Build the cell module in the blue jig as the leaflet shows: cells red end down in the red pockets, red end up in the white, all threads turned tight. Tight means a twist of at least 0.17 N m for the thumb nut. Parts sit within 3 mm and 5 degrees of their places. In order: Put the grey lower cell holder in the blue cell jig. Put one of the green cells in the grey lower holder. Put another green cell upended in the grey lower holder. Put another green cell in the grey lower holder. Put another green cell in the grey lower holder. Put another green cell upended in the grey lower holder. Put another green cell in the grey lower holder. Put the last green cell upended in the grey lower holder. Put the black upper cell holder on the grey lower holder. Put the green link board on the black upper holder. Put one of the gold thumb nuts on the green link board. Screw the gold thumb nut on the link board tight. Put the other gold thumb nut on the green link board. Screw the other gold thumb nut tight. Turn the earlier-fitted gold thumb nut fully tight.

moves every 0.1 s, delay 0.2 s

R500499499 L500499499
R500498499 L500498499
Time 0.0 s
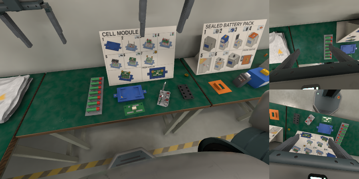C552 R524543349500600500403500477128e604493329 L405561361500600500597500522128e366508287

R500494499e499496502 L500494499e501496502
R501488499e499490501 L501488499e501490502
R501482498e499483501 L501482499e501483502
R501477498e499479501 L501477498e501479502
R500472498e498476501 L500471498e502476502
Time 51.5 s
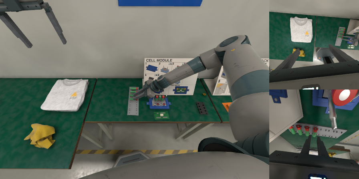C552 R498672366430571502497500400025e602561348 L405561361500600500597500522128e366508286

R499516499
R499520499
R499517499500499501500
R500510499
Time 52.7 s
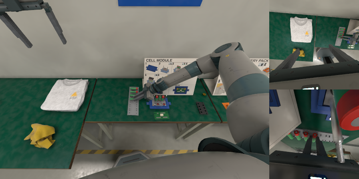C552 R498679366429571502498500400017e601568348 L405561361500600500597500522128e366508286

R500499499
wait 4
Re502506498
hold
hold
hold
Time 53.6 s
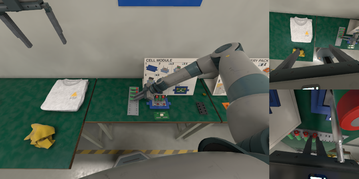C552 R498679366429571502498500400017e601568348 L405561361500600500597500522128e366508286

Re504506497
hold
hold
Re505507496
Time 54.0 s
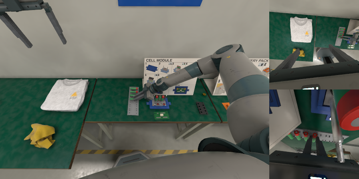C552 R498679366429571502498500400017e602569347 L405561361500600500597500522128e366508286

hold
hold
Re506509495
hold
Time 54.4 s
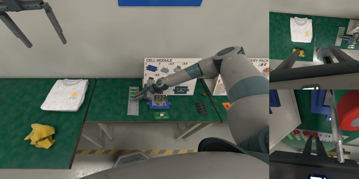C553 R498679366429571502498500400017e603571346 L405561361500600500597500522128e366508286

Re507514493
hold
R500499499e509516491
Re509518490
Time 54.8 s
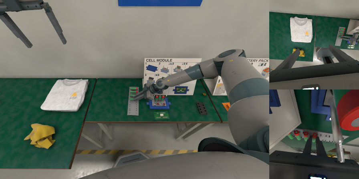C552 R498679366429571502498500400017e605573345 L405561361500600500597500522128e366508286

Re510519489
Re510521488
Re511523486
Re510525485
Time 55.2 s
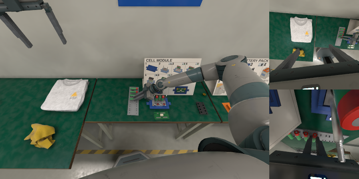C552 R498679366429571501498500400017e608578342 L405561361500600500597500522128e365508286

Re509526484
Re508527483
Re507528482
Re506528482
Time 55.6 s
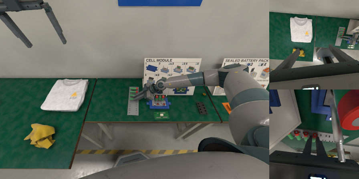C552 R498679366430571501498500400017e612585337 L405561361500600500597500522128e366508286

Re504529482
Re502529482
Re501529481
Re499529481
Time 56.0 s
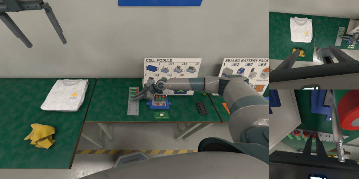C552 R498679366430571501498500400017e615595330 L405561361500600500597500522128e365508286

Re498529481
R499499499e496529481
R499498499e495528481
R501487499503498500500e499515488
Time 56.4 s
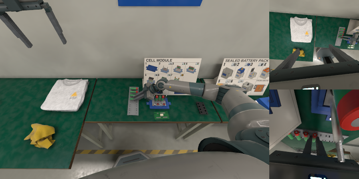C552 R498679366429571501498500400017e616605323 L405561361500600500597500522128e365508286

R504474498506494500500
R510468496515485498500
R516471494525475496500
R520477492531468495500
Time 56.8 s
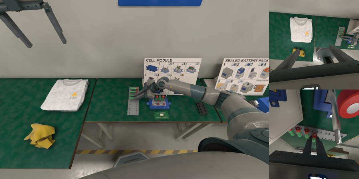C552 R499674366429571502502505400017e616610318 L405561361500600500597500522128e366508286

R521481492534466495500
R522483492534465495500
R522484492534465495500
R523485492534465495500
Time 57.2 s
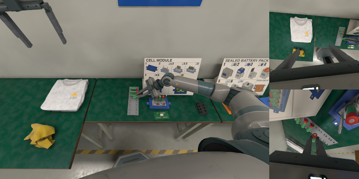C552 R506665364433574504539540417017e623603318 L405561361500600500597500522128e365508286

R523486492535465495500
R524487492535465495500
R524487491535465495500e521477490
R524487491535465495500
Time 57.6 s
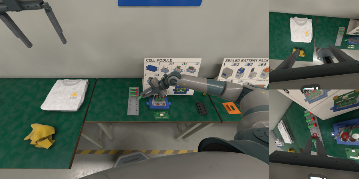C552 R513661361435576507567561457017e630596316 L405561361500600500597500522128e366508286

R524487491535465495500
R524489492534465495500
R525490492534465495500
R525491491535465495500
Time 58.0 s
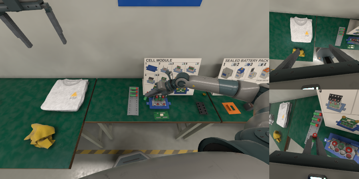C552 R522657359436576512576562517017e639588311 L405561361500600500597500522128e365508287

R525493491535465494500
R524493490534466495500
R523494491533467495500
R520496492528472496500
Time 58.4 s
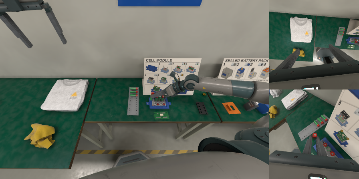C552 R532654356434573517556534575017e646581304 L405561361500600500597500522128e365508287

R515496494522478496500
R509497496513486498500
hold
hold
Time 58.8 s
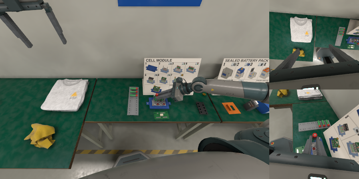C552 R539652354432571518529503596017e651574298 L405561361500600500597500522128e365508287

hold
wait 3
R499499498
hold
hold
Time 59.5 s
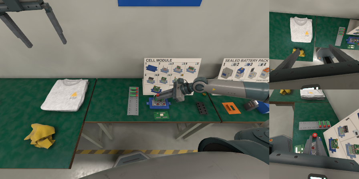C552 R539652353431570518525501597017e652574297 L405561361500600500597500522128e365508287

hold
R499510499501500500500
R498522499
R498533499
R499537499e491517508
R500531499
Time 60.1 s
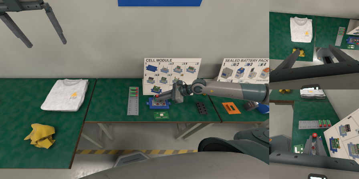C552 R539657354431570518525500597017e651575298 L405561361500600500597500522128e365508287

R500523499
R501516499
R500512499
R500507499
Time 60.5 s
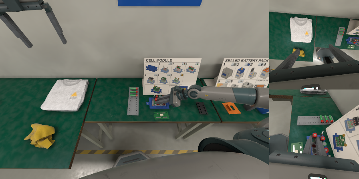C552 R539667353431570518525500597017e649580300 L405561361500600500597500522128e365508287

hold
R500501499500500499500
hold
hold
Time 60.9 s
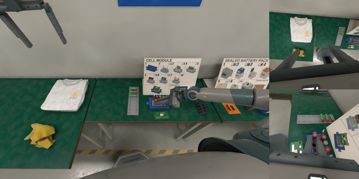C552 R539671354431570518525500597017e648582300 L405561361500600500597500522128e365508287

hold
R500499499500500500500
hold
hold
hold
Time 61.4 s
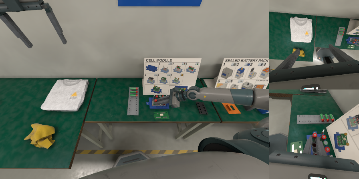C552 R539671354431570518525500597017e648582300 L405561361500600500597500522128e365508287

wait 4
R499499499500500500510
R499499499500500500508
hold
hold
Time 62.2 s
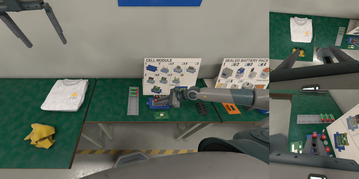C552 R539671353431570518525500597018e648582300 L405561361500600500597500522128e365508287

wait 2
R509488497
R517476494500500498500
R519459489500499494500
R511449484498498489500
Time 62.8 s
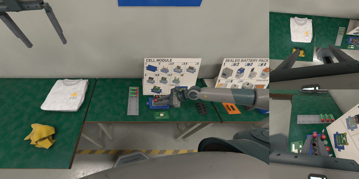C552 R541669353431570518525500597025e649581299 L405561361500600500597500522128e365508287

R489457488497496482500
R467472496496496476500
R452490509496496472500
R449502522496496470500e422536588
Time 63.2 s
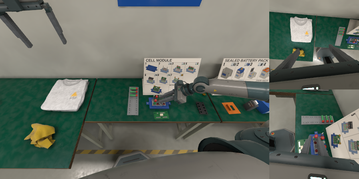C552 R544655350440578515523499597025e652572297 L405561361500600500597500522128e365508287

R449509529496495470500
R450513531496495470500e397515585
R451515531496495470500e391505575
R454520535496495470500e384498564
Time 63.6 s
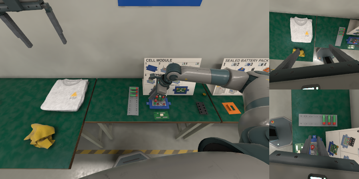C552 R527654355469595508517497599025e629584324 L405561361500600500597500522128e366508287

R457524539496495469500e380495551
R462525539497495470500
R467523537497495473500
R472521533498496476500
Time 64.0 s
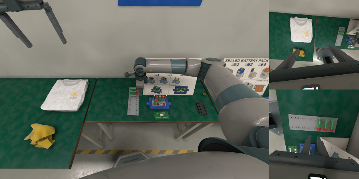C552 R509663369509600501509498600025e591584347 L405561361500600500597500522128e366508286

R477519529498496480500
R482514522499497485500
R490508512500498491500
R496503504
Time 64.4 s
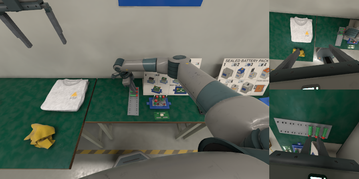C553 R501670380535594498504500600025e555585352 L405561360500600500597500522128e366508286

hold
hold
hold
hold
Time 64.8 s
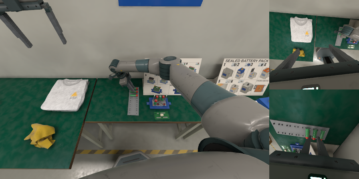C553 R498672383542591498503500600025e544585351 L406561360500600500597500522128e366508286

hold
R501499500
hold
hold
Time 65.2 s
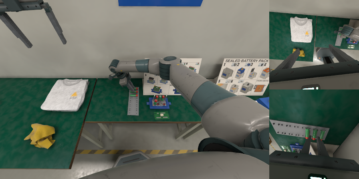C553 R498672383542591499503500600025e544585351 L405561360500600500597500522128e366508286

hold
R502508499
R502517499
R502521499
R501517499
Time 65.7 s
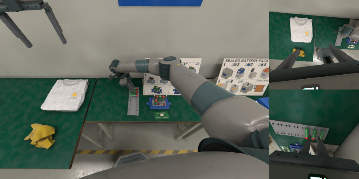C552 R498673384542591499503500600025e544586351 L405561360500600500597500522128e366508286

R501510499
hold
hold
hold
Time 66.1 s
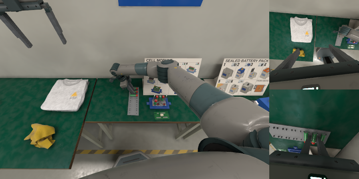C553 R498679383542591499503500600025e542589349 L405561360500600500597500522128e366508286

hold
hold
hold
R502499499
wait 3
R501499499500500500476
hold
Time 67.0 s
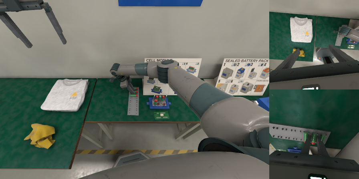C553 R498679384542591499503500600025e542589349 L405561360500600500597500522128e366508286

hold
hold
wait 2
R502486497501500502500
R504474495501501505500
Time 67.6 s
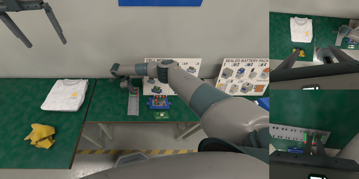C553 R498680384542591499503500600017e542589349 L405561360500600500597500522128e366508286

R509467488502502511500
R514468481502503518500
R518470475503503522500
R521468471503503527500
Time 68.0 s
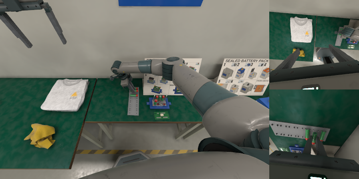C553 R499674383539592500503499600017e551586351 L406561360500600500597500522128e366508286

R522466466503503531500e602501479
R525465464503504535500e609516461
R529465463504504537500e610527442
R535466466505505537500e609519430
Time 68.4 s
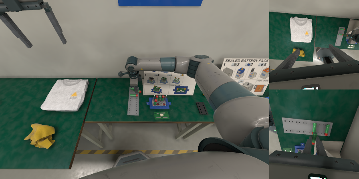C553 R504663374512599504507495600017e583583350 L405561360500600500597500522128e366508286

R539469469505504536500
R541471471505504536500
R539477476505503533500
R537483482504503530500
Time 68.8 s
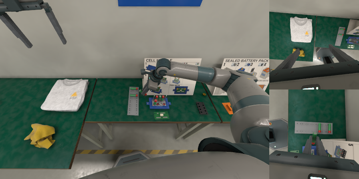C552 R516650361463592510515495599017e622589328 L405561361500600500597500522128e365508286

R535487487504503528500
R533492492504503525500
R529498497504503520500e523484462
R524505500503502516500e513498472
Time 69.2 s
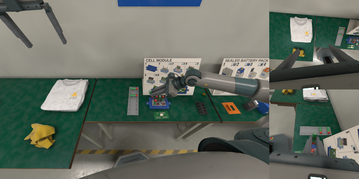C552 R529644354432572516520497598017e648579302 L405561361500600500597500522128e365508287

R521509501502502513500e507509477
R519509501502502513500
R519510500502502512500
R514515499502501509500
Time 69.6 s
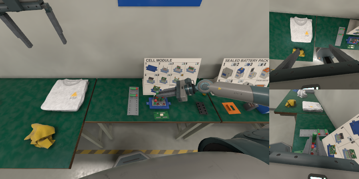C552 R539644353418554520523499597017e655575290 L405561361500600500597500522128e365508287

R509520499502501506500
R504517499
hold
hold
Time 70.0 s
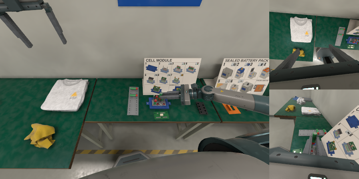C552 R545650354413543523525500597017e655582283 L405561361500600500597500522128e365508287

hold
hold
hold
hold
R498499499
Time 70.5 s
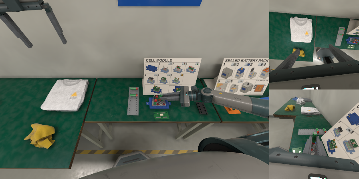C552 R545652354413543523526500597017e655584282 L405561361500600500597500522128e365508287

hold
R498499498
hold
hold
hold
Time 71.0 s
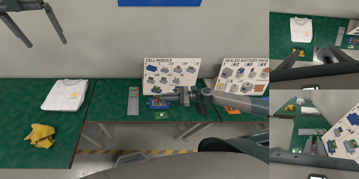C552 R545652354413543523525500597017e655584282 L405561361500600500597500522128e365508287

R499510499500500501500
R499521499
R499532499
R500535500
R500531499
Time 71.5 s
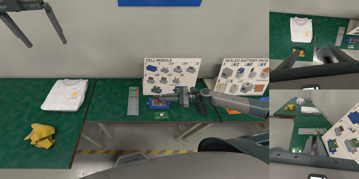C552 R545656354412542523525500597017e654588281 L405561361500600500597500522128e365508287

R500523499
R500516499
R499512499
R499508498
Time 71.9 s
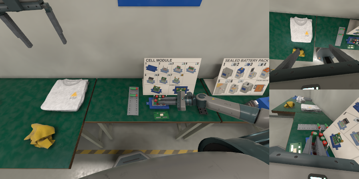C552 R545667354412541523525500597017e650597280 L405561361500600500597500522128e365508287

hold
R500500499
hold
hold
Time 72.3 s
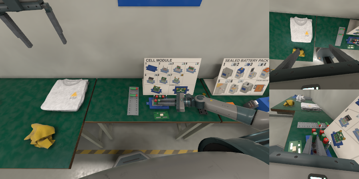C552 R544670354412542523525500597017e649600279 L405561361500600500597500522128e365508287

R500500499500500500510
R500500499500500500508
hold
hold
hold
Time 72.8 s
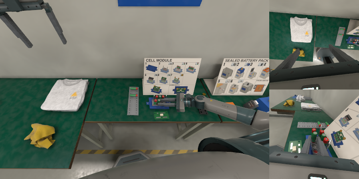C552 R545671354412541523525500597025e649600279 L405561361500600500597500522128e365508287

hold
R508487497
R516474493498502500500
R519458488490509502500
R514449483480516504500
R501450482471524506500
